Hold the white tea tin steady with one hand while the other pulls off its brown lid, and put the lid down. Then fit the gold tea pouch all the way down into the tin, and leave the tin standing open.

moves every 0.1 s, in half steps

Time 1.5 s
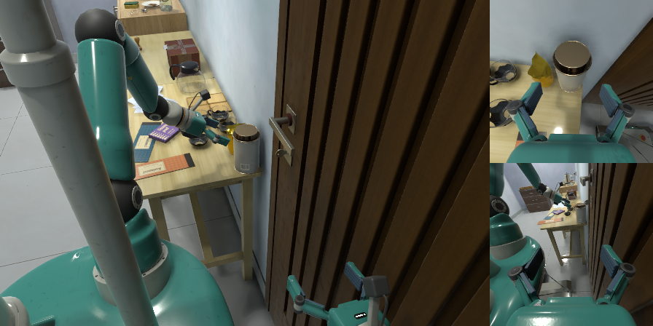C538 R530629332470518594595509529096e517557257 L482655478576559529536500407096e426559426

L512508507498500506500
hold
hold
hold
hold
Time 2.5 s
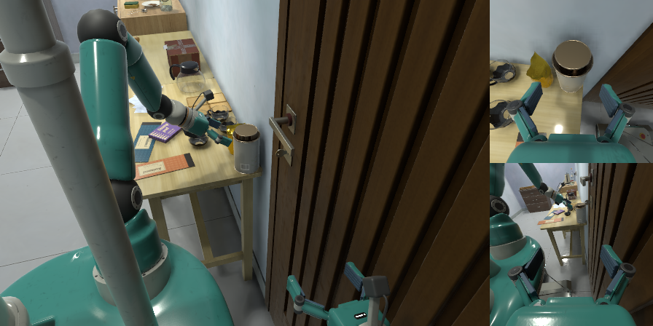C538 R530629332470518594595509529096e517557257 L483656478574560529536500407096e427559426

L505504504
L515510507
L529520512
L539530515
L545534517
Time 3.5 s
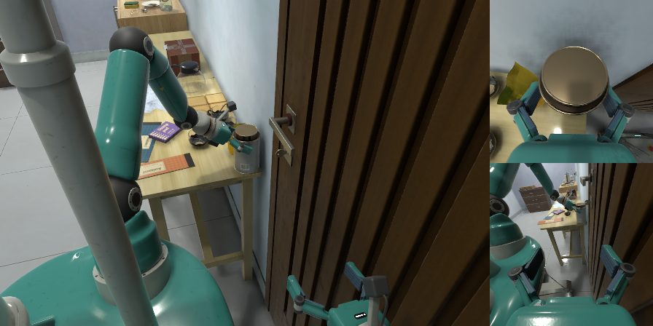C538 R530629332470518594595509529096e517557257 L499669485574560529536500407096e436571438

hold
hold
hold
hold
L500498500500500500460
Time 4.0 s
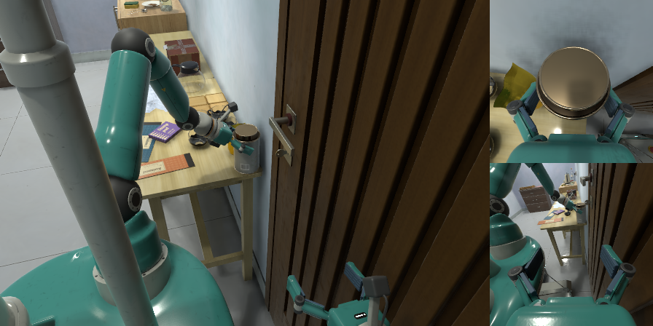C538 R530629332470518594595509529096e517557257 L500670485574560529536500407096e437572438

L500498500500500500460
L500498500500500500460
hold
L498498499500500500460
L499498502500500500490
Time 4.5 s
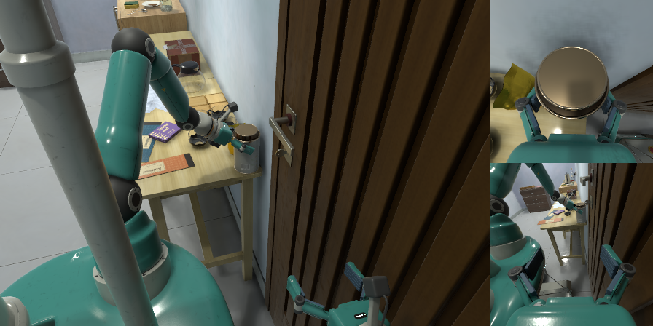C538 R530629332470518594595509529096e517557257 L500670485575560529536500407085e437572438

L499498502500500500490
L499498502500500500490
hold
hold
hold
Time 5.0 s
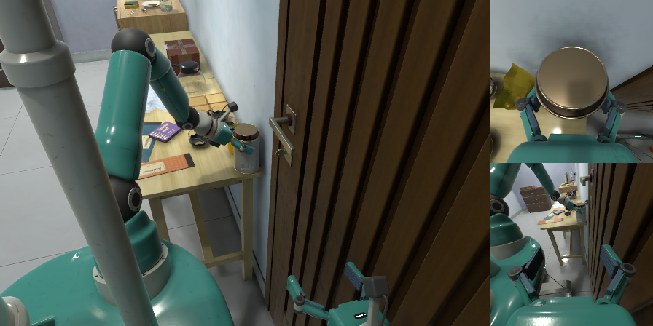C538 R530629332470518594595509529096e517557257 L500670485575560529536500407085e437572438

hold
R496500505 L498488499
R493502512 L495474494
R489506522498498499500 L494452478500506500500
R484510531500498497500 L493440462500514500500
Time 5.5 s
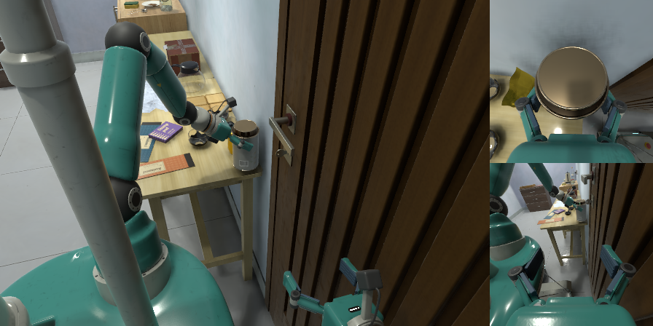C538 R527631337469518593595508530096e519557259 L498661481576560526532500405085e435565433

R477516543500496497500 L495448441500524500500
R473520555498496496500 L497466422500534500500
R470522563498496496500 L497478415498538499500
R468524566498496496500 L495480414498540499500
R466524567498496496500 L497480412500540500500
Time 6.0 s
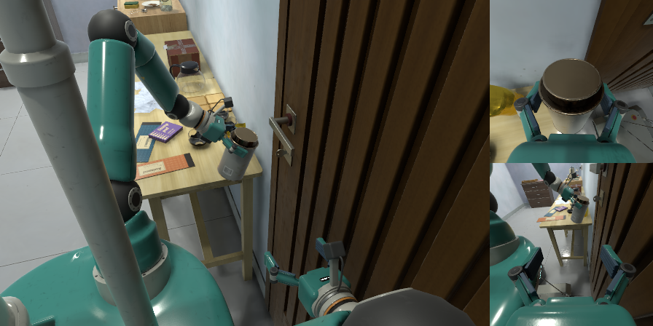C538 R520637352466521592594506534096e524560269 L498655461580560502503500400086e432559427

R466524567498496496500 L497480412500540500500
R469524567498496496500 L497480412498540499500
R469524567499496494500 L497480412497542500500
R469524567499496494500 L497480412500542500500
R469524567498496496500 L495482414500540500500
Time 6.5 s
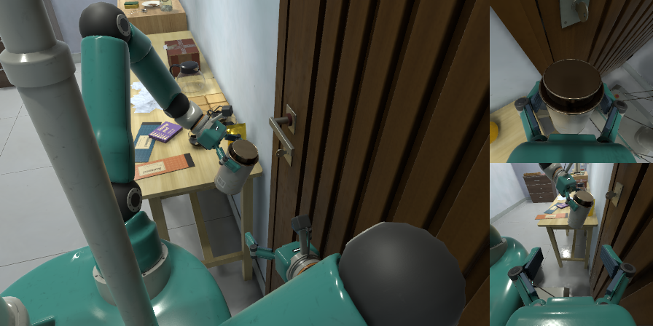C538 R511644370462524590592503538096e529564287 L497650437575560473466501406085e431555421

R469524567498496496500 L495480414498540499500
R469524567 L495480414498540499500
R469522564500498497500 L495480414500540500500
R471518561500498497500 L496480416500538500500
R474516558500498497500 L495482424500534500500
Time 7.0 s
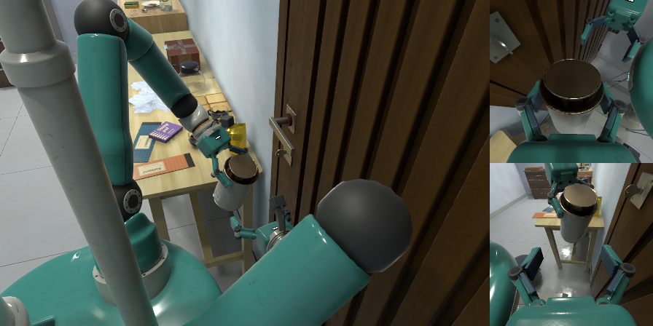C538 R503651388460526588591501541096e528569307 L496646414561560448435500424085e432551416

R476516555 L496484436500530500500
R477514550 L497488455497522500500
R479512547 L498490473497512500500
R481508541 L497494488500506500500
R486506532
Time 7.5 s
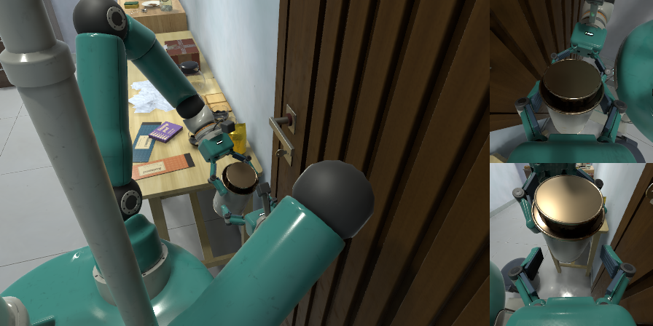C538 R497655401460526588591500541096e524574320 L495644405552560440425500434085e433550414

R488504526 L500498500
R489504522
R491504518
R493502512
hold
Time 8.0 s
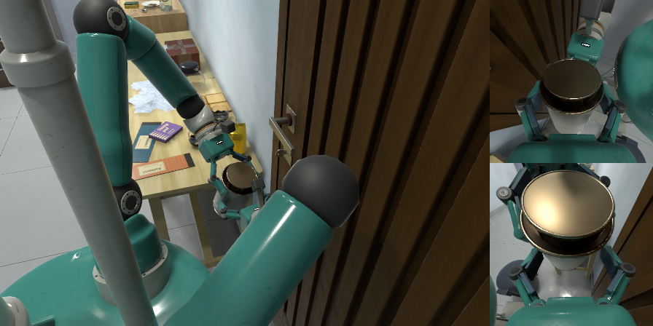C538 R495656406460526588591500541096e522576325 L495644405552560440425500434085e433550414

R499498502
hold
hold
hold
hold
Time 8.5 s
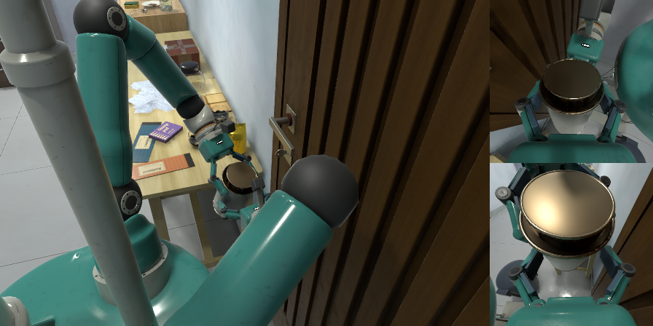C538 R495656406460526588591500541096e521576325 L495644405552560440425500434085e433550414

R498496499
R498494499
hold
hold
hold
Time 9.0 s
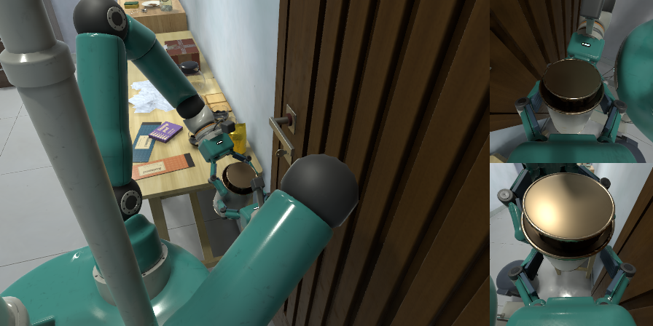C538 R495656406460526588591500541096e521575325 L495644405552560440425500434085e433550414

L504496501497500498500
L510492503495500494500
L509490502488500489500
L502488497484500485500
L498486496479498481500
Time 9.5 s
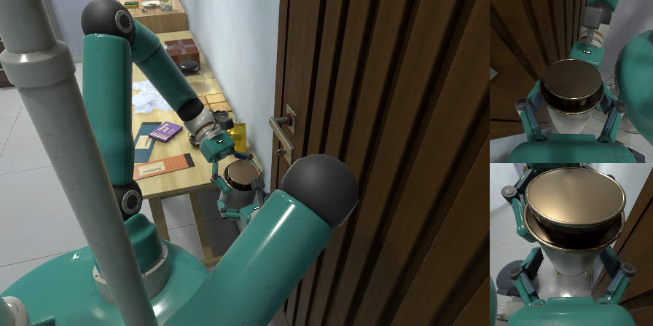C538 R495656406460526588591500541096e521575325 L497642405558549435425500434085e434552417

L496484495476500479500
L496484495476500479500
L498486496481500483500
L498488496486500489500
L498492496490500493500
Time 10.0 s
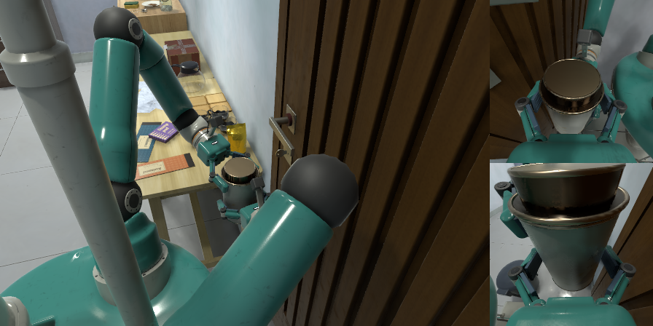C538 R495656406460526588591500541096e521575325 L496639404564527428425500434085e436558425

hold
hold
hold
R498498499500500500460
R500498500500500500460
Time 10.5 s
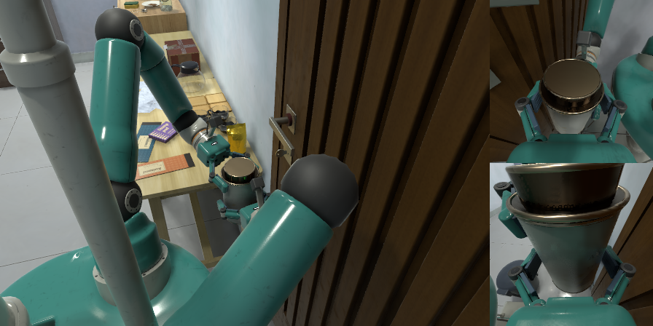C538 R495656406460526588591500541091e521575325 L496639404564526428425500434085e436559426

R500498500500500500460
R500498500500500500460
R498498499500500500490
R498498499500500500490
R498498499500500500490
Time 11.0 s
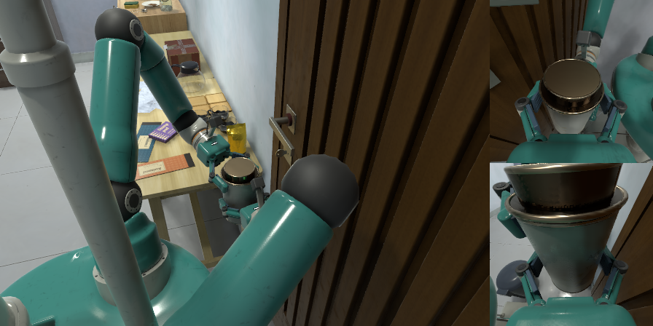C538 R495656406460526588591500541085e521575325 L496639404564526428425500434085e436559426

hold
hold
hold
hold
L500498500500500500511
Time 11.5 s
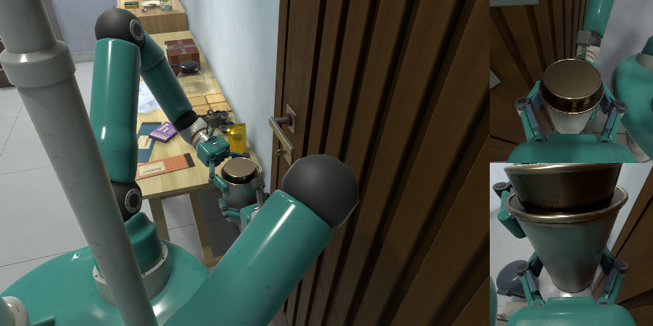C538 R495656406460526588591501541085e521575325 L496639404564526428425500434085e436559426

hold
hold
R500496500501500498500
R500496500
hold
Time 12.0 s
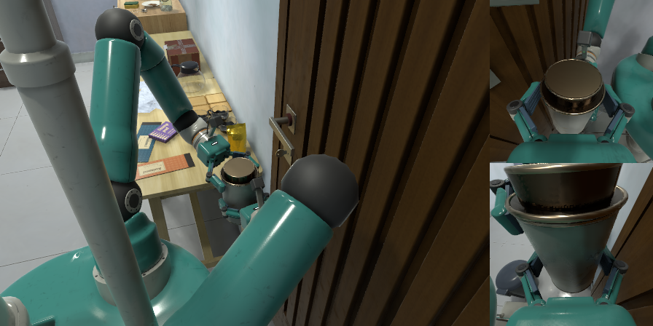C538 R495656406460526588591500541085e521575325 L496639404564526428425500434096e436559426

hold
hold
L495496504502500501500
L488492513503500502500
L480488523510500507500
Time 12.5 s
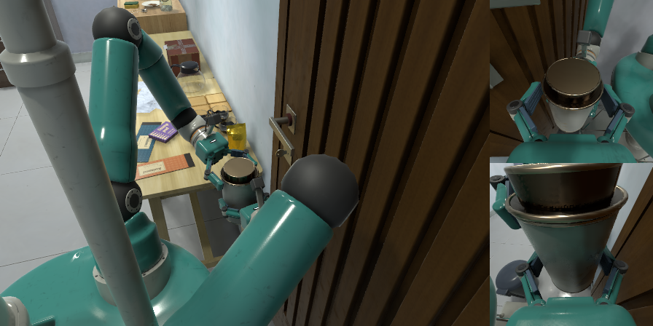C538 R495656406460526588591500541085e521575325 L495638406563528428425500434096e435558425

L471484531516500512500
L474478528519500517500
L485474516524500521500
L496472502527502523500
L503472492528502526500
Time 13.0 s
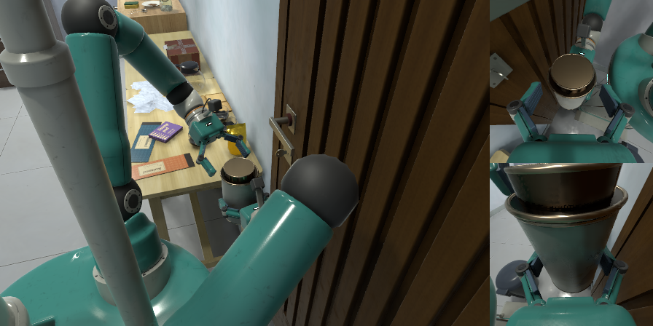C538 R495656406460526588591500541085e521575325 L491633410555554437425500434096e429548411

L511476486526500522500
L519484479521500519500
L521492476515500514500
L520496477510500507500
L513496482
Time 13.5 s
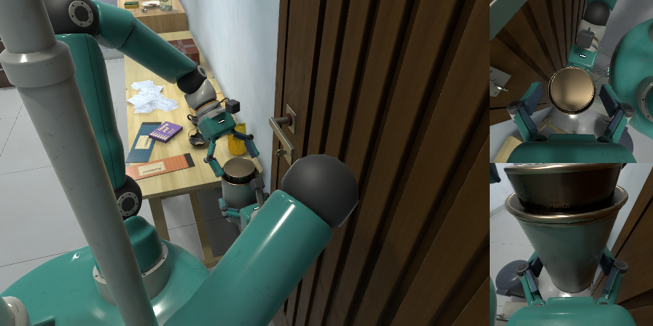C538 R495656406460526588591500541085e521575325 L496630404547570447425500434096e425544400

L504496491502500501500
hold
hold
L500498500498500499460
L500498500500500500460
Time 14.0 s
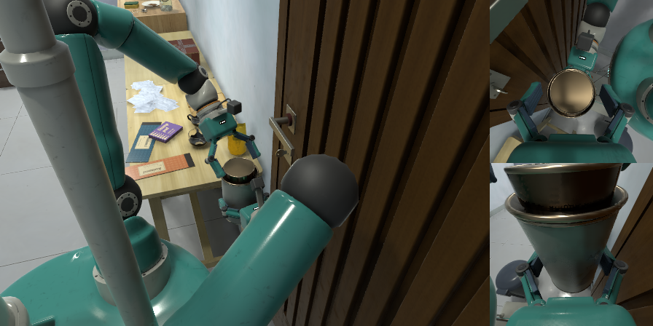C538 R495656406460526588591500541085e521575325 L496630404546571447425500434095e425544400

L500498500500500500460
L500498500501500498460
L498498499500500500460
L499498502500500500490
L500498500501500498490
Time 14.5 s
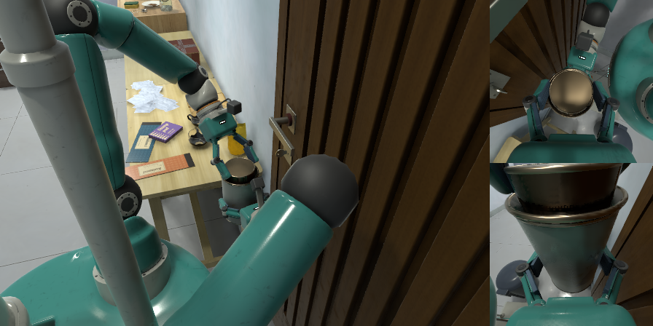C538 R495656406460526588591500541085e521575325 L496630404546571446425500434073e425544400

L500498500501498498490
hold
L500498500500500500500
hold
L500498500
hold
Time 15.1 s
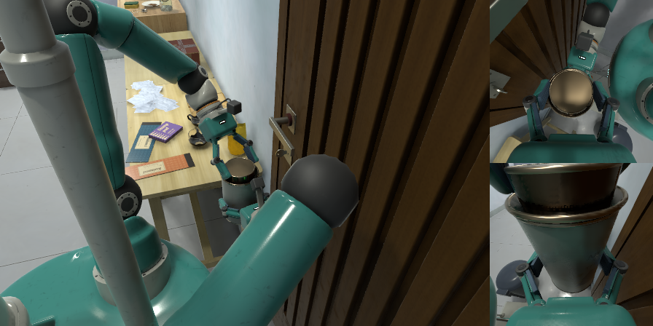C538 R495656406460526588591500541085e521575325 L496630404546571447425500434073e425544400

hold
L500492500
L500484500
L500476500
L499470502
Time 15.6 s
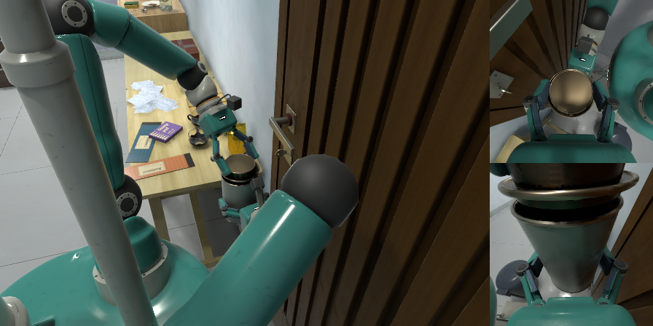C538 R495656406460526588591500541085e521575325 L496627405547571447425500434073e423543399

L496456509500498500500
L491446526500494500500
L478462559500486500500
L468488591500478500500
L463506605500474500500
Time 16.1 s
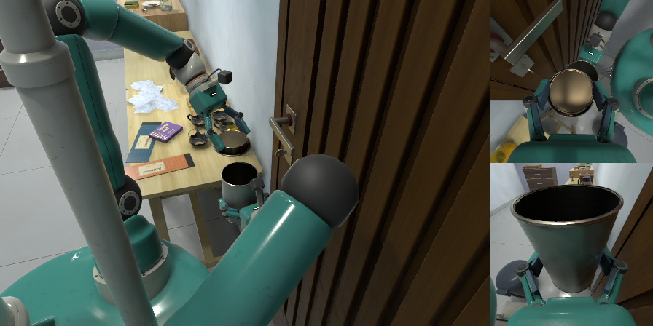C538 R495656406460526588591500541085e521575325 L491619420553571453434500425073e421543396

L463514605500474500500
L466528600500474500500
L467544596500474500500
L469562590502476501500
L471574581502480501500
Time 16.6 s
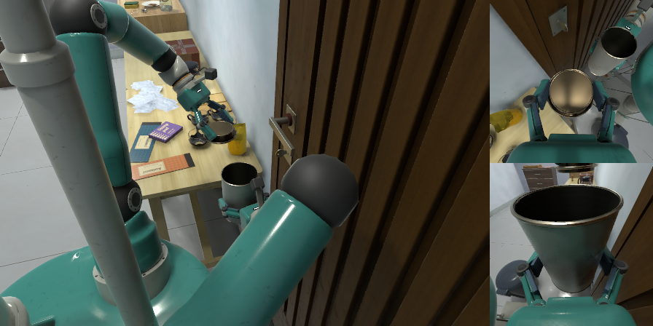C538 R495656406460526588591500541085e521575325 L482630446563570466453500412073e426547408

L473580575502482501500
L474582573502482501500
L474584571500480500500
L474584571500480500500
L474584571502482501500
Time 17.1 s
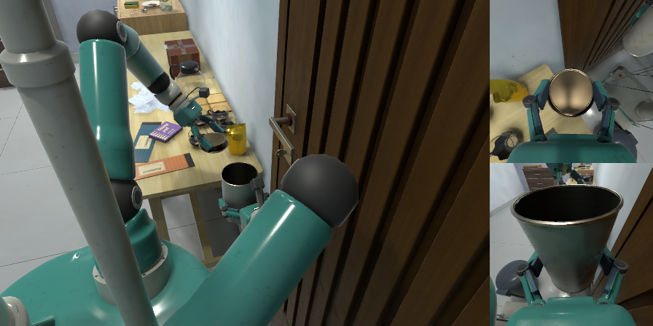C538 R495656406460526588591500541085e521575325 L475653465567570477468500405073e426559427

L475582569502482501500
L478582566502482501500
L479586557502484501500
L485588539500490500500
L492586524500492500500
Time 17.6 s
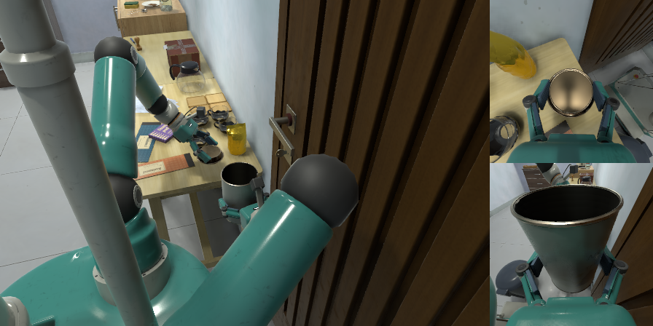C538 R495656406460526588591500541085e521575325 L470676480570570485480499402073e425578442

L496572512
L498554503
L498536499
L500520500
L500508500
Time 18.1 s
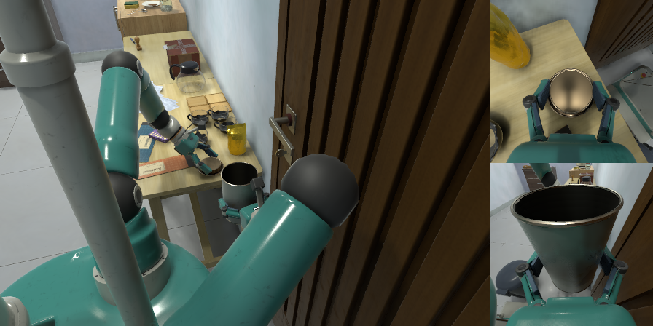C538 R495656406460526588591500541085e521575325 L469688481570571487482500402073e425588447

hold
hold
L500500497500500500523
hold
hold
L500498500
